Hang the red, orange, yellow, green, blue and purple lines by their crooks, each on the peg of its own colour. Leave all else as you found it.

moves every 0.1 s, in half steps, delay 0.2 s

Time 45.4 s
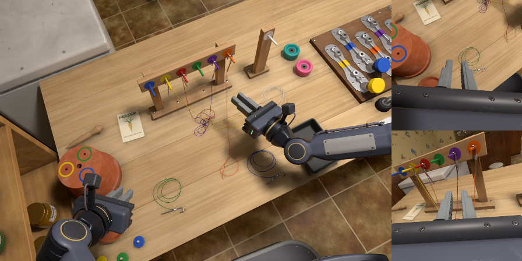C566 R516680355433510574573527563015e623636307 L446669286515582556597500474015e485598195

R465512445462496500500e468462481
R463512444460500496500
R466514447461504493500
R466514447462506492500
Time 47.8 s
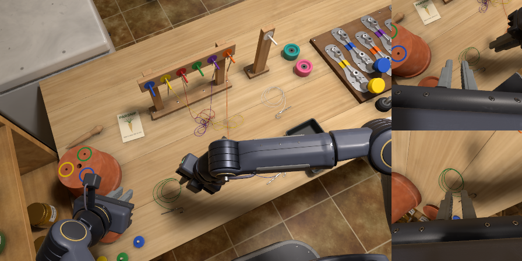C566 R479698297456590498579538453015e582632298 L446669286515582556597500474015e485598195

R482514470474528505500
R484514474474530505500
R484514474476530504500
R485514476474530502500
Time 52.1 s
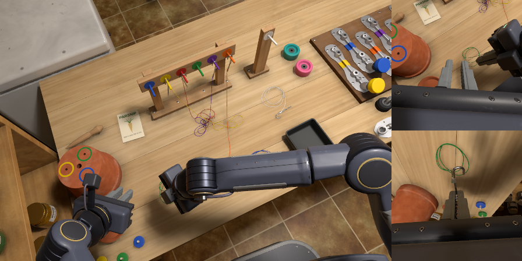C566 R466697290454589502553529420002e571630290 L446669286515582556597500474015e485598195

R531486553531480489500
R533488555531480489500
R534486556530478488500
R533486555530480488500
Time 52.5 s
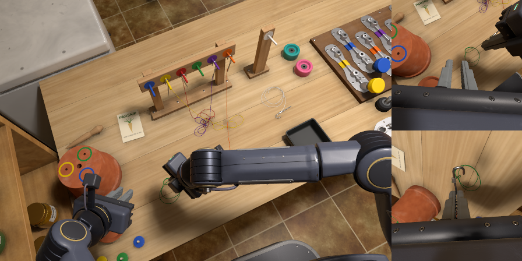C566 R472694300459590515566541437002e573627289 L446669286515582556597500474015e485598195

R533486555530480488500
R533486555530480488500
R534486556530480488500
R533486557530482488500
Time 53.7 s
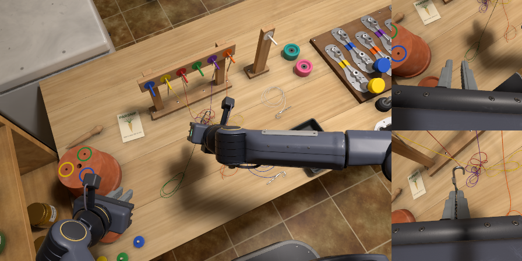C566 R490686336467577554593538502002e584620290 L446669286515582556597500474015e485598195

R519486549529478487500
R517484550529478487500
R513484551527478485500
R507488551527480485500
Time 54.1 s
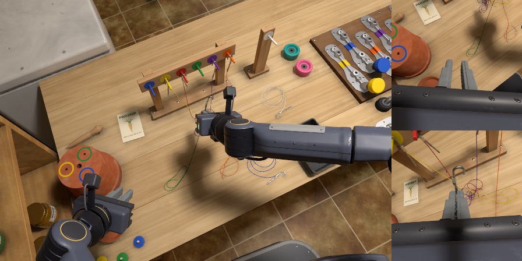C566 R495683347466569564594526523002e587620291 L446669286515582556597500474015e485598195

R497488547526482486500
R493490542524482488500
R492490530519486491500
R494494520513492493500
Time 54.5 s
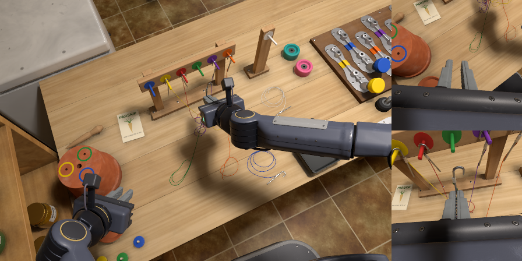C566 R496681357462560571591510540002e588621292 L446669286515582556597500474015e485598195

R497496508507496496500
hold
hold
hold
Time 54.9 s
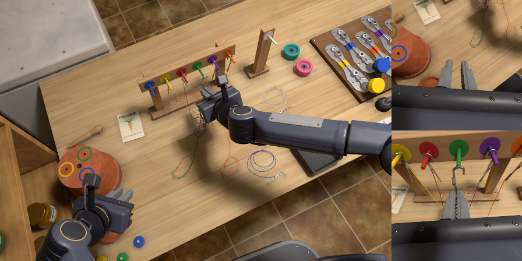C566 R494680362460555574588500547002e587622293 L446669286515582556597500474015e485598195

hold
hold
hold
R500498506
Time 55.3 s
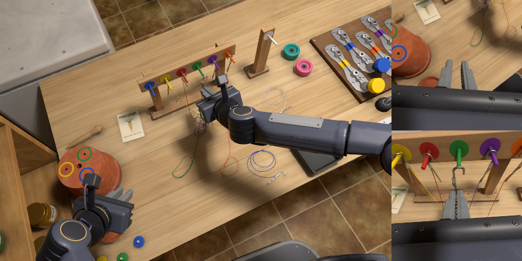C566 R494680362460554574588500547002e587622293 L446669286515582556597500474015e485598195

R497498514
R492500521
R491502522
R491504525
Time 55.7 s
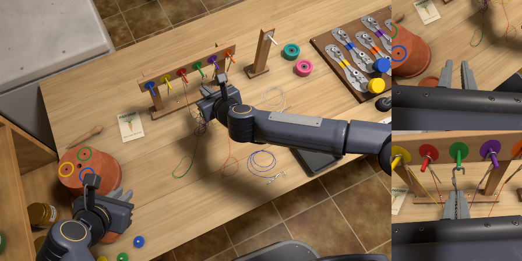C566 R493680364460554574588500547002e586623293 L446669286515582556597500474015e485598195

R492504524
R494506520
R497506511501500501513
hold
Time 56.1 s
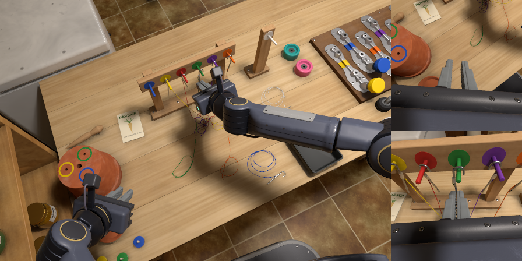C566 R491681369460555574588500547002e583627295 L446669286515582556597500474015e485598195

hold
R501498499
hold
hold
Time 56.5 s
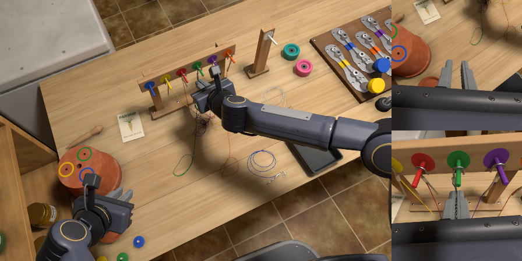C566 R490682371460554574588500547002e582629296 L446669286515582556597500474015e485598195

hold
hold
R513498479 L525504501497506500500
R528498457497500500540 L552508506496512498500
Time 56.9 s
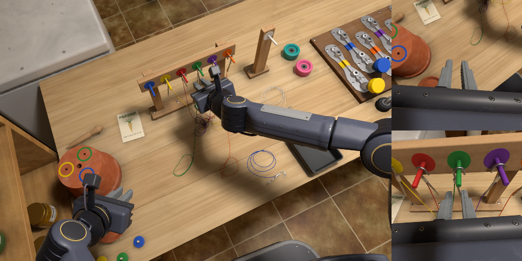C566 R490682371460554574588500547015e582629296 L446669286515582556597500474015e485598195

R554494438490500498540 L585514511496520498500
R577492430480502497540 L604518514494524497500
R596488439473504495540 L618522517494528497500
R606486452473506495540 L618522517496530498500
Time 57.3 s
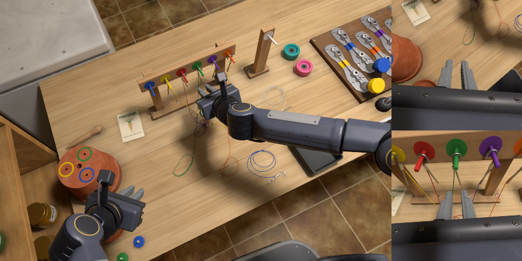C566 R495682363460556573588501547015e588623294 L455671287520583552594499467015e486597195

R611484466475504494540 L617522516499530499500
R615482473478504494540 L617522516499530499500
R614480480480504494540 L614522516500528500500
R612480482483502494540 L614522516503526500500e481508526
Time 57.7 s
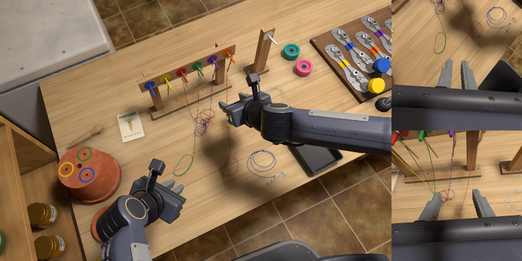C566 R516679353465569563590506544055e606613289 L480676291531584545585496448015e486597196

R615480482487502493534 L614526516503524500500e479510533
R616478483490504493500 L611532516503522500500
R615478484493506493500 L607540517503522500500
R614478486495506491500 L600548515504518502500
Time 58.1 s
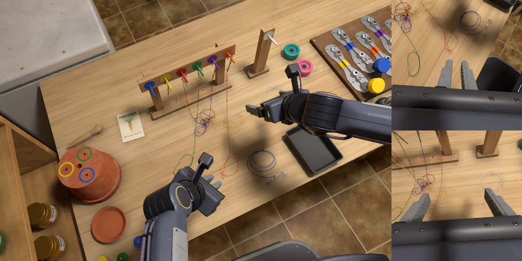C566 R539675349469577556591507541105e624607282 L503681295539584538574497433015e482599201

R609480484496508490500 L596560514503514500500
R599480485497508491500 L590566514504510499500
R574484491497506494500 L575570512503508500500
R551488493499504496500 L565570510504506502500
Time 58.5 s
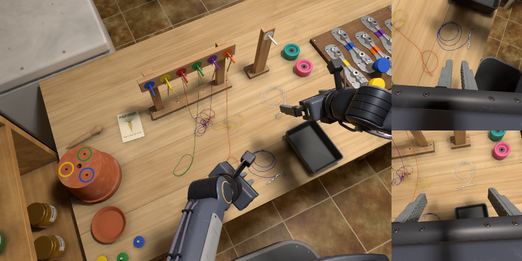C566 R563671346476581554593503537110e636602269 L525692299543584534564498423015e480602214

R526494495 L546556508
R509498497499502499500 L530538502
L514518500500500500500
hold
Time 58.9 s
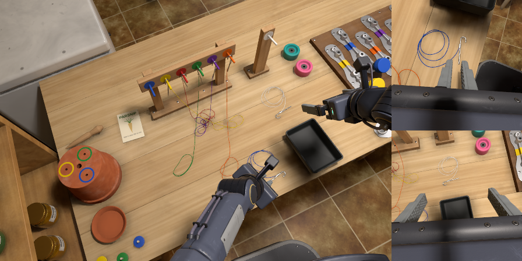C566 R574669345480582554594501534110e640600261 L538706301544583534561500421015e481606230

R500498497
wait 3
L499500499
R497498497 L497500497
hold
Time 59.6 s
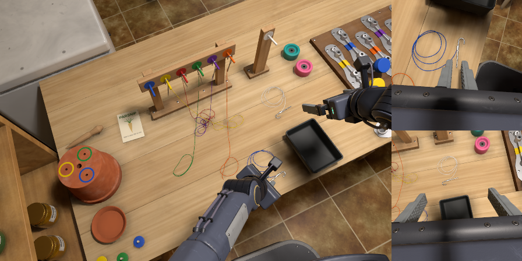C566 R574669345481582553594501533110e640600261 L540708301544583534561500420015e482607233

L499498499
hold
hold
L508508503
L515520507
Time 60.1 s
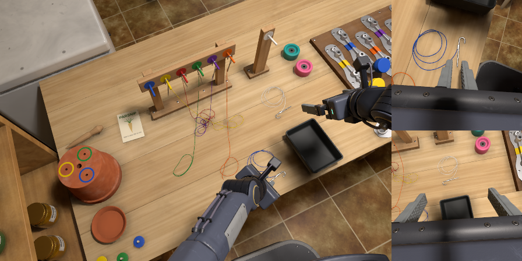C566 R574669345481582553594501533110e640600261 L540708301544583534561500421015e482607233

L520530509
L518532508
L511526503
L503518500
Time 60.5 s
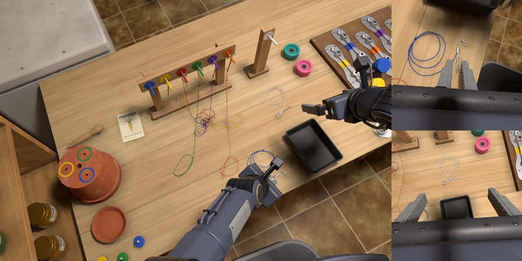C566 R574669345481582553594501533110e640600261 L543713303544583534561500420015e484608237

L500510497
L500504497
hold
L500498497500500500485
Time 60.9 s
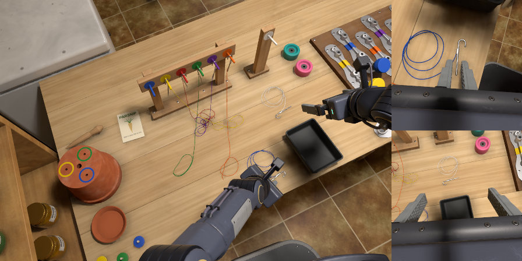C566 R574669345481582553594501533110e640600261 L543717304544583534561500421015e484610242

L501500499
hold
hold
hold
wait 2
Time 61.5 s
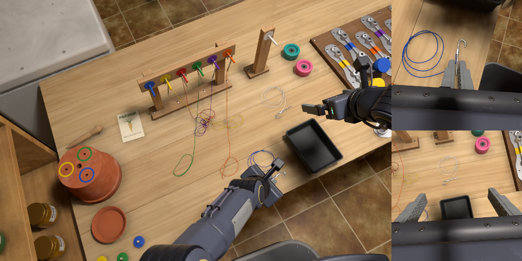C566 R574669345481582553594501533110e640600261 L544716304544583534561500421002e485610242

hold
L500480497
L499458499503498500500
L493438504513490496500
L487434510521482493500
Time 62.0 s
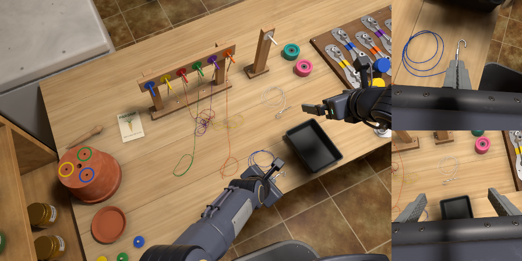C566 R574669345481582553594501533110e640600261 L544715304544583534561500421002e485610241

L476438515527476491500
L467446518527474491500
L458454520527474491500
L453458523528476492500
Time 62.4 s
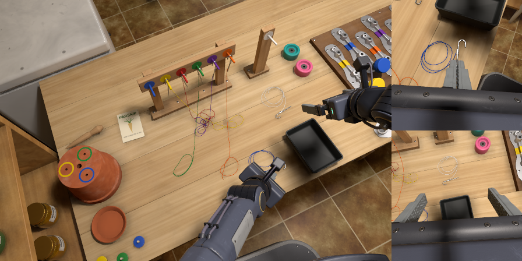C566 R574669345481582553594501533110e640600261 L541703306543576549570507428002e484604229

L446464524528476492500
L440468527528474492500e476506481
L434472527528474492500e478508488
L431476527527476494500e476514495
